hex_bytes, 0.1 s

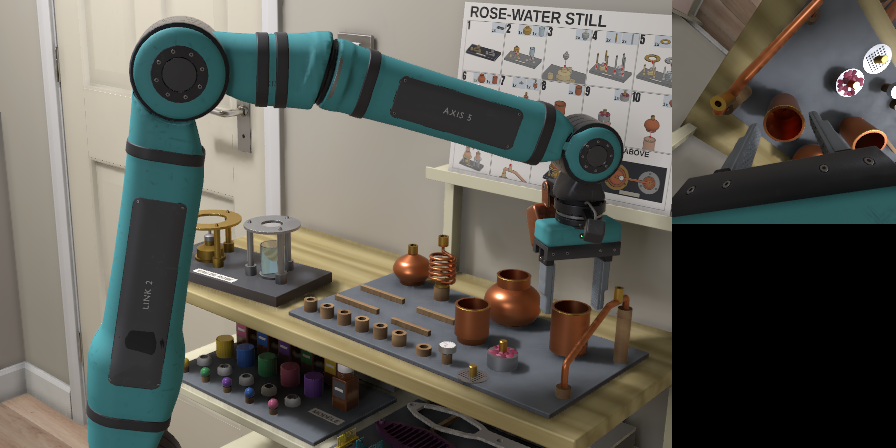R 338 512 1286, 0 100 0, -97 0 -23, 68. Camera 598, 0 29 96, 100 0 0

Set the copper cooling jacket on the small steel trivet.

8057FE83180080080061A
